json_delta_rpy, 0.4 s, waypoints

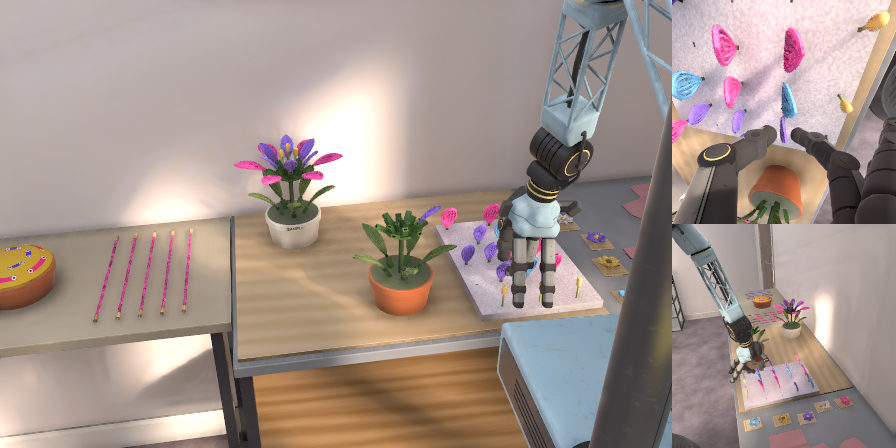R 674 41 89, 19 18 -96, -98 -6 -20, 18, tips 0 -22 176, 30 124 157, 0 19 179, -30 124 157. Camera -433 467 864, 86 -6 -51, -9 -100 -3

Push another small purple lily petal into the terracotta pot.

{"arm": {"position": {"x": 8.5, "y": 5.3, "z": -20.0}, "rotation": {"roll": 0.1, "pitch": 0.0, "yaw": 0.6}, "grip": 0.11, "thumb": {"thumb_x": 0.0, "thumb_y": 1.0, "thumb_z": -0.1}, "index": {"index_x": 0.0, "index_y": -0.5, "index_z": 0.3}, "middle": {"middle_x": 0.0, "middle_y": -0.8, "middle_z": -0.1}, "ring": {"ring_x": 0.0, "ring_y": -0.3, "ring_z": 0.4}}}
